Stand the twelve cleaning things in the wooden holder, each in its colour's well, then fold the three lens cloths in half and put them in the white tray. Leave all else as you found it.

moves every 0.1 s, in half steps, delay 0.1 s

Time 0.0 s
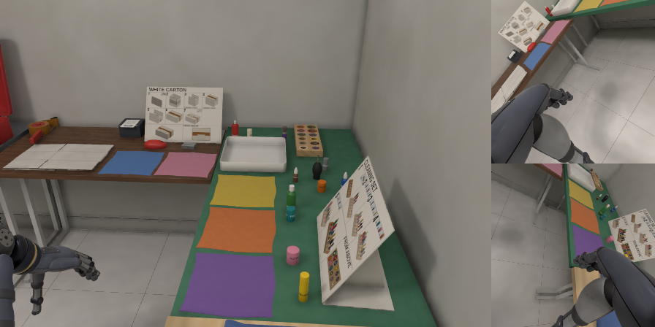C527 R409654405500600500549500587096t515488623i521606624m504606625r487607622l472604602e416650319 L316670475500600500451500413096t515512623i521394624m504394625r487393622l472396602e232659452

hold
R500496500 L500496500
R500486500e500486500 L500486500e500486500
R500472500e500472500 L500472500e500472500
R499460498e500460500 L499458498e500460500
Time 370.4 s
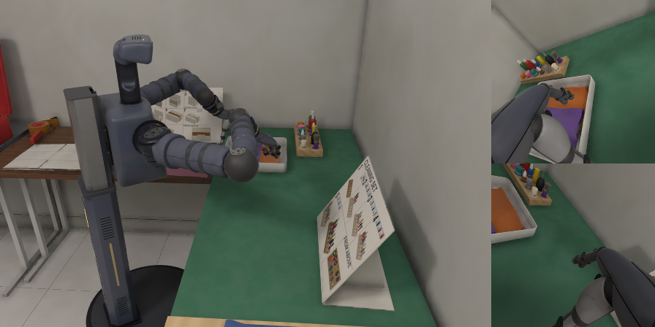C527 R518666587498599511587497549096t515488623i524605625m507607625r490540566l478539560e501623488 L491666635508599492412504452096t515513623i524394624m506394625r490460566l478461560e430620700

hold
hold
hold
hold
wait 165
done
